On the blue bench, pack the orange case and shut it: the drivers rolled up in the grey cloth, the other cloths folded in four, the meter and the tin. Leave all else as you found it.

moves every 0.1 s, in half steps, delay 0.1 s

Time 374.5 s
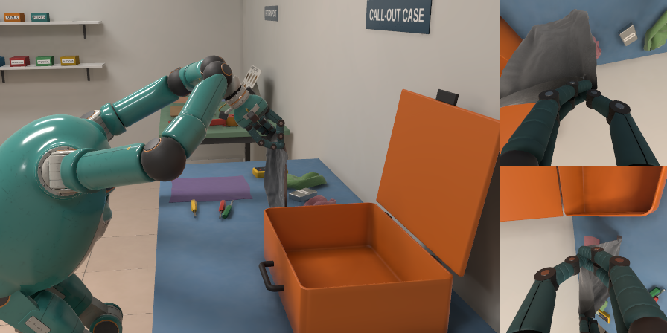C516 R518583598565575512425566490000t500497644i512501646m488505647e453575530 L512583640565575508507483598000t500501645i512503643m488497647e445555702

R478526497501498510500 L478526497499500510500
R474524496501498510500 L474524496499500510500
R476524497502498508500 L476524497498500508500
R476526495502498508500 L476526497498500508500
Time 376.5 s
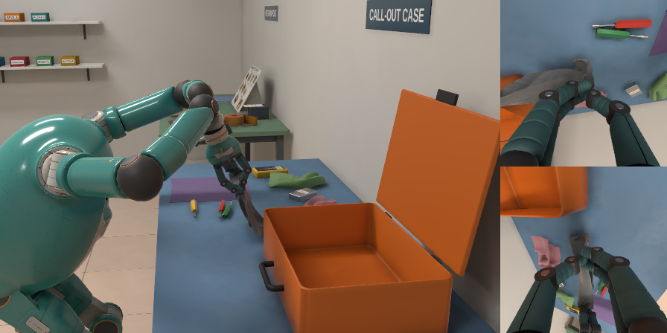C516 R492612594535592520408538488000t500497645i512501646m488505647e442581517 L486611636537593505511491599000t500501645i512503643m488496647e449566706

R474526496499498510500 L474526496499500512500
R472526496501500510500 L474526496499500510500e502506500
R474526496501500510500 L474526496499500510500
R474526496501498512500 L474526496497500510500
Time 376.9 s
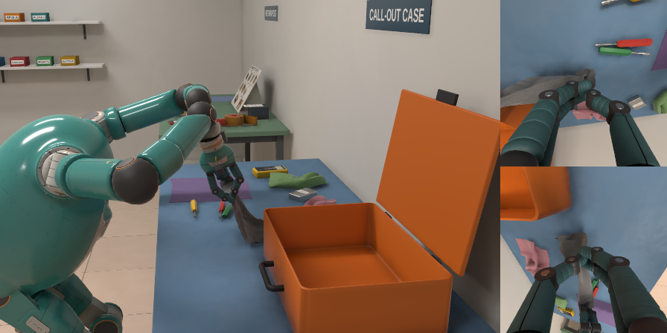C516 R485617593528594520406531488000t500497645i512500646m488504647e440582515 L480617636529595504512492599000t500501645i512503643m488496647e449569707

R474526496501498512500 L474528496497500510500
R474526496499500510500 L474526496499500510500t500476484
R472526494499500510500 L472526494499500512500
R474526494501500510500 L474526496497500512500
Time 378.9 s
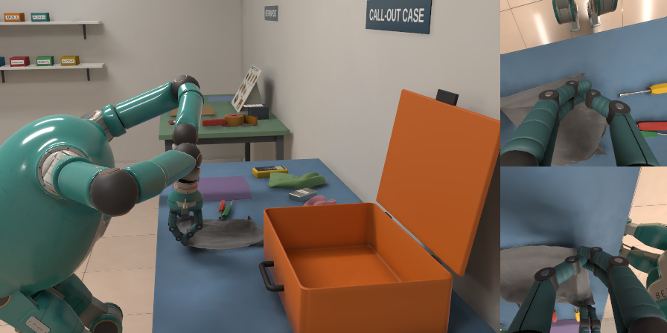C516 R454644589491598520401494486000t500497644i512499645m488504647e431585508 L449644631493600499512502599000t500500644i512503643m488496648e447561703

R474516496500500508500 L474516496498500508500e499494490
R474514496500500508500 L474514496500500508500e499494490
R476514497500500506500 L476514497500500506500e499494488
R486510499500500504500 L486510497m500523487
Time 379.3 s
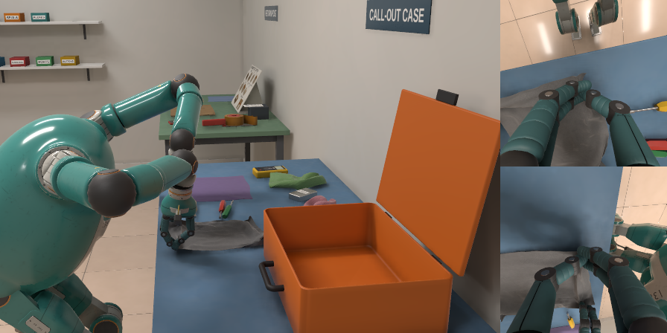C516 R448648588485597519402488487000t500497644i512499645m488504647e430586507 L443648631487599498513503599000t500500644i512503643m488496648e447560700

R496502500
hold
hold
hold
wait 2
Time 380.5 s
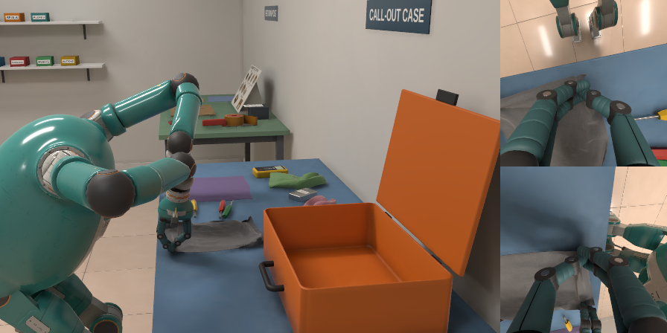C516 R447649588484597519402486487000t500497645i512499645m488504647e430586507 L441649631486599498513504599000t500501643i512500643m488494646e447559700

L500486508t500529503i500475505m500479500
L500480506t500515501m500489500
L500478504t500504501m500497501
L498484504t500499500
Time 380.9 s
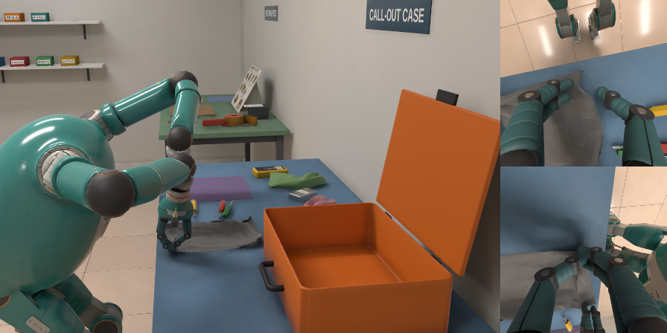C516 R447649588484597519402486487000t500497645i512499645m488504647e430586507 L441645633486599498513504599036t500528645i512477647m488473646e446558703

hold
L500500500m500501500
hold
L502500500500502500500
L506492504500510498500
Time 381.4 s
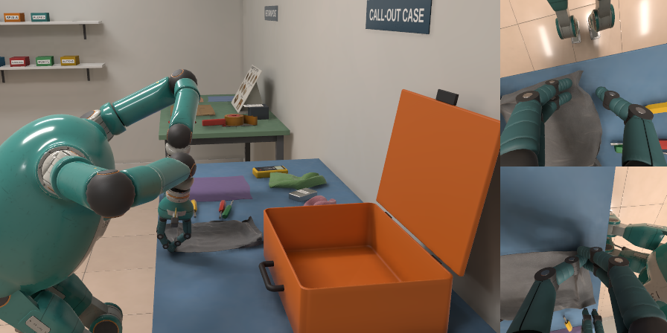C516 R447649588484597519402486487000t500497645i512499645m488504647e430586507 L440644633486599498513504599035t500527645i512475647m488474647e445557703

L509482511500520494500
L509478513498526492500
L509478513498528492500
L511478513500528492500
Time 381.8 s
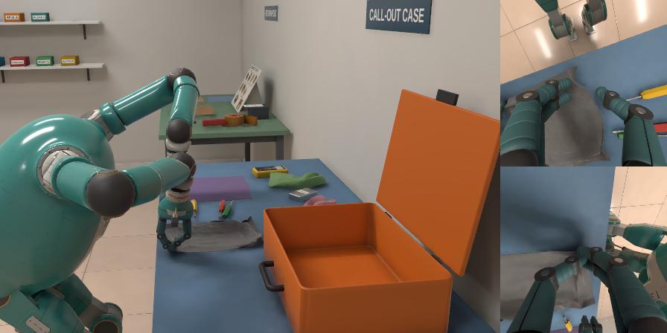C516 R447649588484597519402486487000t500497645i512499645m488504647e430586507 L442640635490600499528504596035t500527645i512475647m488474647e444555705

L511478513500528492500
L511478513498526494500
L511478513498526494500
L509478513500528492500
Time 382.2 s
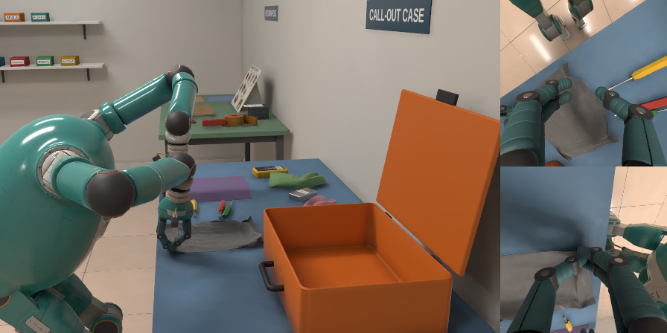C516 R447649588484597519402486487000t500497645i512499645m488504647e430586507 L445635638495600500548502588035t500527645i512475647m488474647e443554709

L509478513500528492500
L511482517500530496500
L513486523500532498500
L513488525500532500500
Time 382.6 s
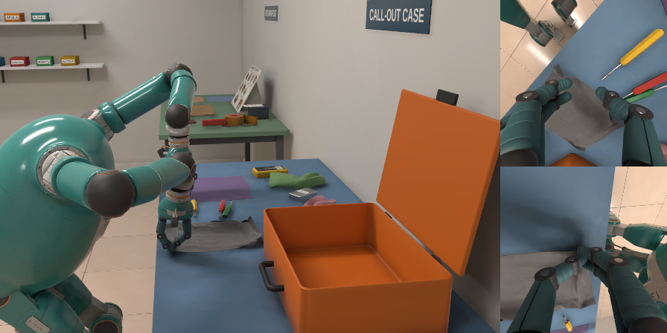C516 R447649588484597519402486487000t500497645i512499645m488504647e430586507 L447631642500600500566500575035t500527645i512475647m488474647e441553713

L513490525500534500500
L513490525500534500500
L513488525500534500500e491502523
L513488525500534500500
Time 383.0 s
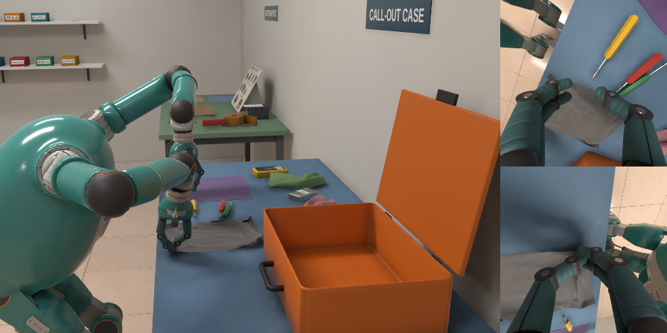C516 R447649588484597519402486487000t500497645i512499645m488504647e430586507 L450628647500600500583500555035t500527645i512475647m488474647e440555719

L511490525502534500500
L513490525502534500500
L513490523500534500500
L513488525500534498500
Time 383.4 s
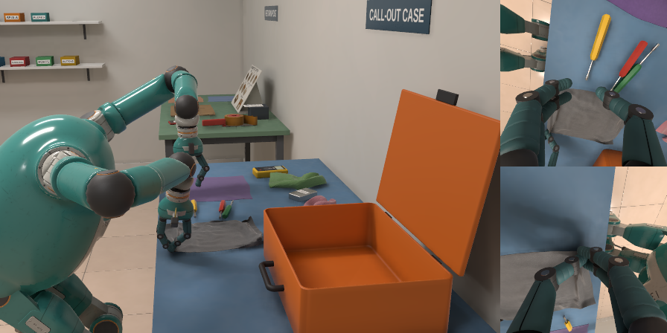C516 R447649588484597519402486487000t500497645i512499645m488504647e430586507 L453626653500600500595500532035t500527645i512475647m488474647e438556724

L511488525500532498500
L507494514500520500500
hold
L500500500
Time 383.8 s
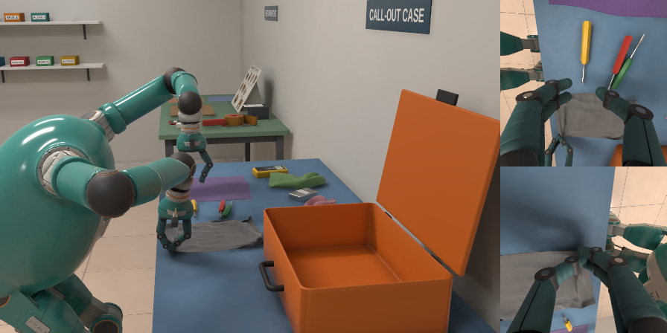C516 R447649588484597519402486487000t500497645i512499645m488504647e430586507 L455624657500600500599500513035t500527645i512475647m488474647e437558729

hold
hold
L497512516
Ri500484491 L494528538
L493536550
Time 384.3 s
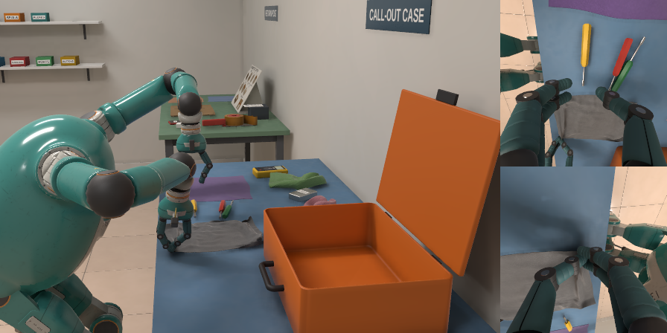C516 R447649588484597519402486487000t500497645i512499645m488504647e430586507 L454626659500600500599500513035t500527645i512475647m488474647e436558730

L493538550e480516541
L493538550e478514539
L493536548
L496524532
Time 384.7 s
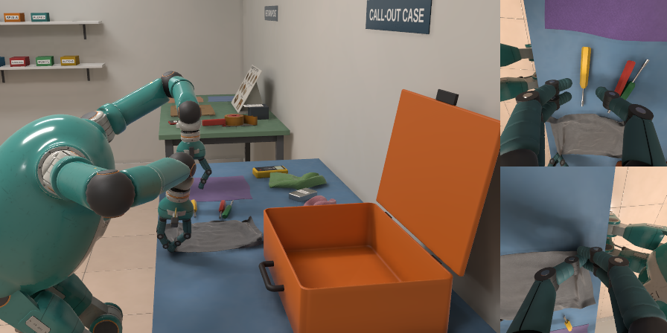C516 R447649588484597519402486487000t500497645i512499645m488504647e430586507 L453634670500600500599500513035t500527645i512475647m488474647e432562739

L499510512
hold
hold
L500512500
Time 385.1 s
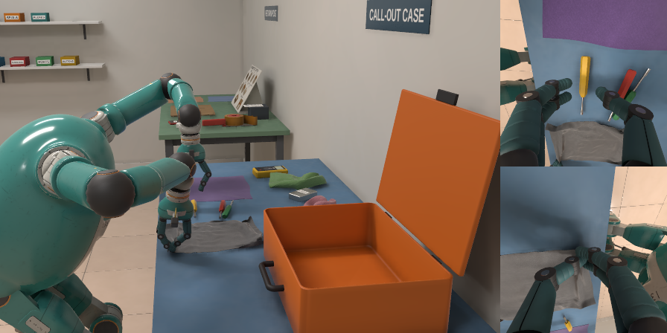C516 R447649588484597519402486487000t500497645i512496644m488505647e430586507 L452636673500600500599500513035t500527645i512475647m488474647e430564743

L500526502
L500532502
L500530500
L500530498
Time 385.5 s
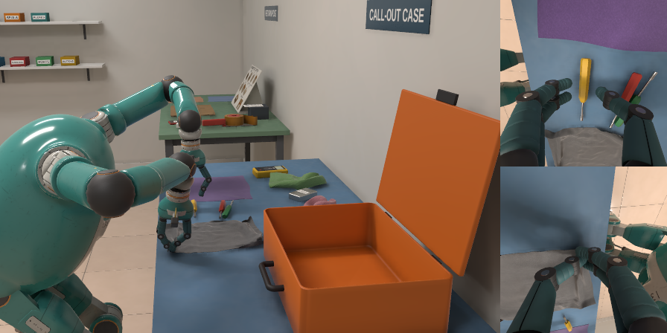C516 R447649588484597519402486487000t500497645i512496644m488505647e430586507 L452642673500600500599500513035t500527645i512475647m488474647e431566743

L500528500
L500522500
L500516500
L500514500
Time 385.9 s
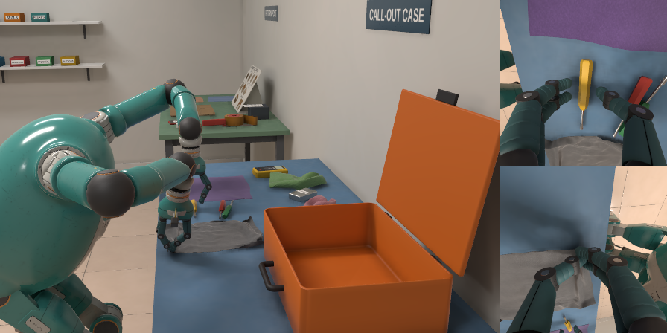C516 R447649588484597519402486487000t500497645i512496644m488505647e430586507 L452647673500600500599500513035t500527645i512475647m488474647e432569743

L500512500
L500508500
hold
hold
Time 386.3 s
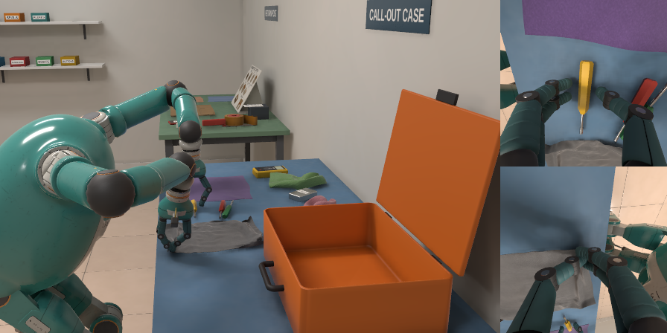C516 R447649588484597519402486487000t500497645i512496644m488505647e430586507 L452649673500600500599500513035t500527645i512475647m488474647e433570742

hold
L500500500
L500502500
L500504500
L500504500
L500504500
L500504500
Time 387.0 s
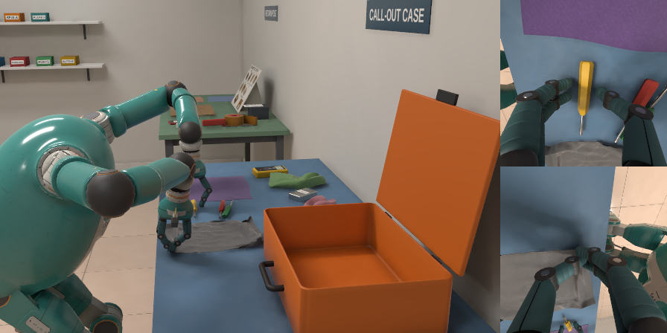C516 R447649588484597519402486487000t500497645i512496644m488505647e430586507 L452650673500600500599500513035t500527645i512475647m488474647e433571742

L500504500
L500504498
L500500500i500499500
hold
hold
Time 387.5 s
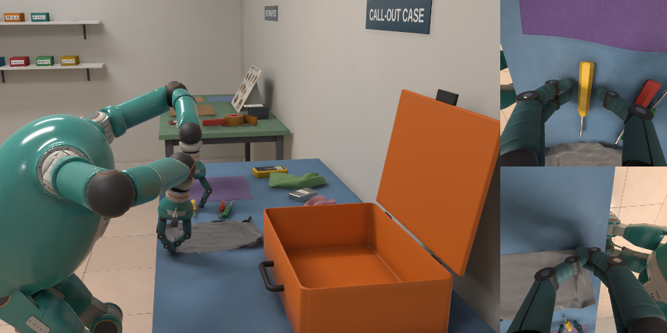C516 R447649588484597519402486487000t500497645i512496644m488505647e430586507 L452651673500600500599500513035t500527645i512475647m488475647e433571742

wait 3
Lt500496500i500505500m500505500
hold
Lt500496500i500505500m500505500
Lt500496500i500505500m500505500
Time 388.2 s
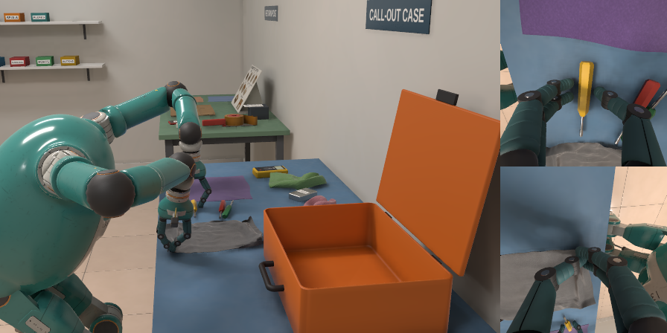C516 R447649588484597519402486487000t500497645i512496644m488505647e430586507 L452651673500600500599500513028t500524645i512478647m488478647e433571742

Lt500496500i500505500m500505500
Lt500496500i500505500m500505500
Lt500496500i500505500m500505500
Lt500496500i500505500m500505500
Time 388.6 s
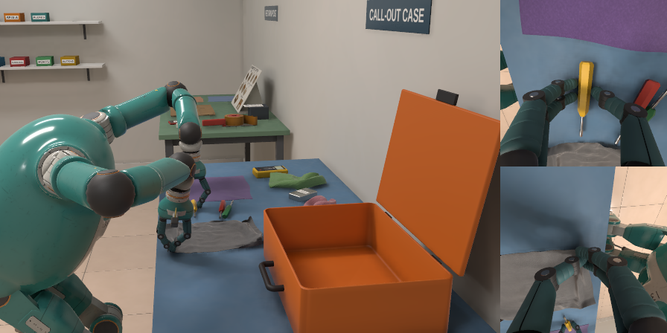C516 R447649588484597519402486487000t500497645i512496644m488505647e430586507 L452651673500600500599500513018t500519645i512484647m488484647e433571742

Lt500501500i500505500m500505500
Lt500497499i500502499m500503499
Lt500492497i500505497m500505497
L500502500t500486494i500507496m500508496
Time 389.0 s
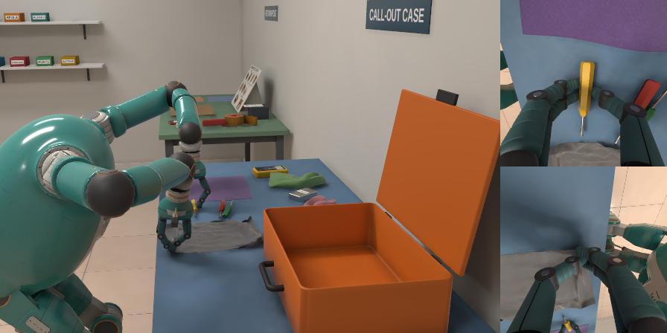C516 R447649588484597519402486487000t500497645i512496644m488505647e430586507 L452650673500600500599500513016t500519646i512486647m488486647e433571742

Lt500486495i500508497
Li500509497m500509497
L500502500t500488496
hold
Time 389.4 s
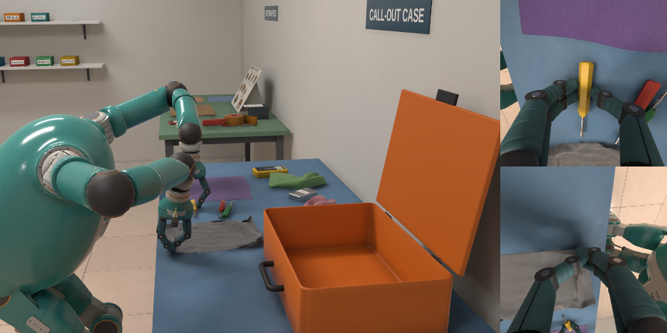C516 R447649588484597519402486487000t500497645i512496644m488505647e430586507 L452651673500600500599500513014t500517645i512486646m488486646e433571742

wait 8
L500500500
hold
L500502500
hold
hold
hold
hold
hold
L500494500
L500490498
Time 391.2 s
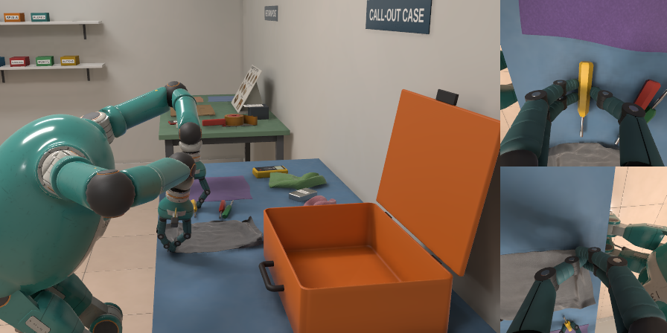C516 R447649588484597519402486487000t500497645i512496644m488505647e430586507 L452651673500600500599500513014t500517645i512486646m488486646e433571742

L502488498
L502486500502500500500
L500486500
L500486498
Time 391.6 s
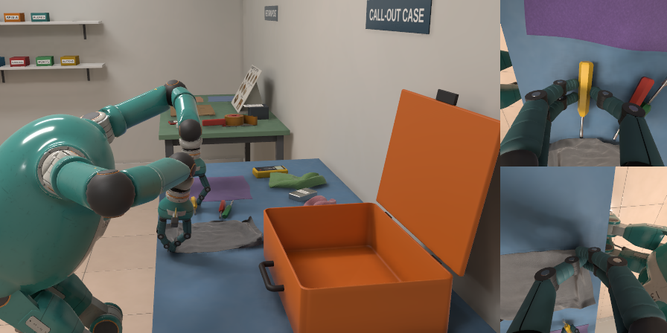C516 R447649588484597519402486487000t500497645i512496644m488505647e430586507 L452648673500600501599500513014t500517645i512486646m488486646e433570742

L501480488
L503474476
L504472470
L504474470
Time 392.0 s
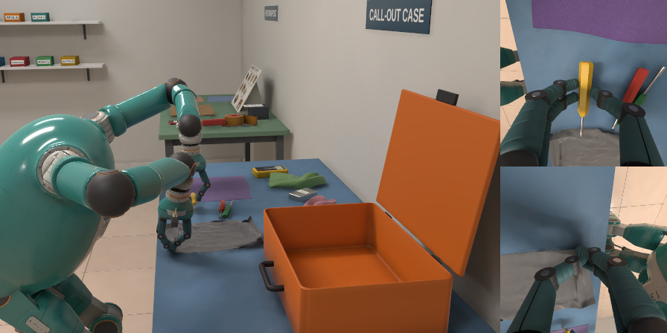C516 R447649588484597519402486487000t500497645i512496644m488505647e430586507 L453643669500600501599500513014t500517645i512486646m488486646e434568740

L507484458
L509494446
L508500440e529492448
L508500440
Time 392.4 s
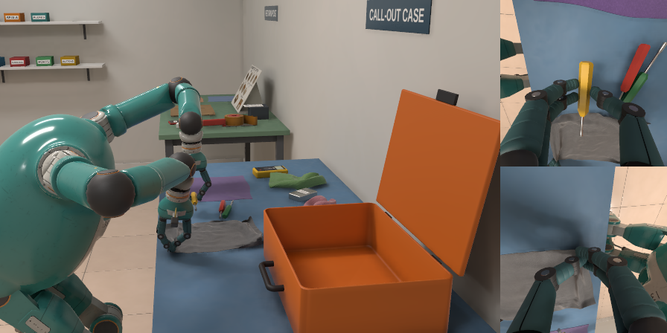C516 R447649588484597519402486487000t500497645i512496644m488505647e430586507 L454640659500600501599500513014t500517645i512486646m488486646e439566732

L508500440
L510500440498500500500
L510500440
L508500440
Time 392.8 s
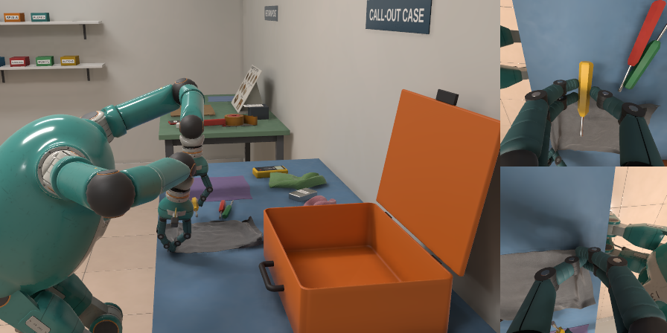C516 R447649588484597519402486487000t500497645i512496644m488504647e430586507 L456640646500600501599500513014t500517645i512486646m488486646e445566720

L508500440
L508500440
L508500440
L507500444
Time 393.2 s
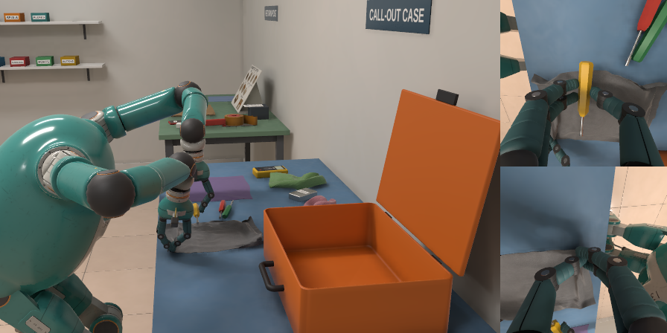C516 R447649588484597518402486487000t500497645i512496644m488504647e430586507 L458640633500600501599500513014t500517645i512486646m488486646e449567707

L507506458
L504514474
L503520482
L503520482
